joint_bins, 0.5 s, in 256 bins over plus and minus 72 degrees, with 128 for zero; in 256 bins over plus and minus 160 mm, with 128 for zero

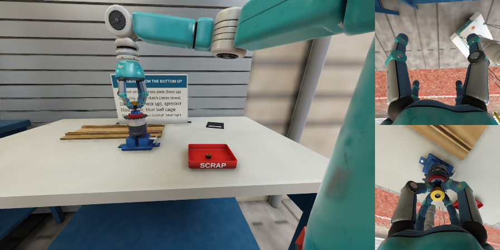R joints 84 49 -65 76 91 -96 -166, 552 -238 151, 0 0 -100, -86 -51 0, 22, tips 0 -18 122, 18 0 122, 0 18 122, -17 0 122. L joints 64 51 -42 101 -99 109 -34, 471 249 130, 0 0 -100, 0 -100 0, 126, tips 0 73 123, 73 0 123, 0 -73 123, -73 0 123. Torso joints 431. Base. Head -46 18. Camera 142 -67 217, 66 -68 -32, -72 -70 0

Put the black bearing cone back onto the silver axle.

127 128 128 129 127 129 128 14 128 128 128 128 128 128 128 128 128 128 128 128 128 128 128 128 128 128 128 255 128 128 128 128 128 128 128 128 128 128 128 128 128 128 128 128 128 128
